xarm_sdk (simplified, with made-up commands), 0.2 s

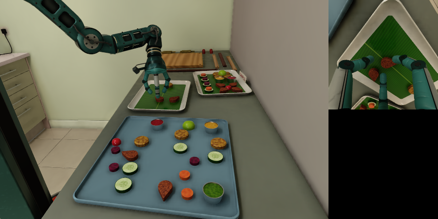R 518 26 56, 0 0 -100, 25 97 0, 51, tips 0 -34 153, 29 17 153, -29 17 153. Base. Camera 287 -838 427, 25 85 -46, 95 -32 -6
arm.set_servo_cartesian([518.5, 26.5, 56.3, 179.8, 0.0, 165.5])
arm.set_gripper_position(292)
arm.move_thumb(0.0, -33.6, 152.7)
arm.move_index(29.1, 16.8, 152.6)
arm.move_middle(-29.3, 16.9, 153.0)
base.move(0.0, 0.0, 0.0)

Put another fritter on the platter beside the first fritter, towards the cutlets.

arm.set_servo_cartesian([492.2, -24.3, 65.2, 179.8, 0.0, 175.0])
arm.set_gripper_position(335)
arm.move_thumb(0.0, -37.6, 153.0)
arm.move_index(32.6, 18.4, 152.9)
arm.move_middle(-32.8, 18.4, 152.9)
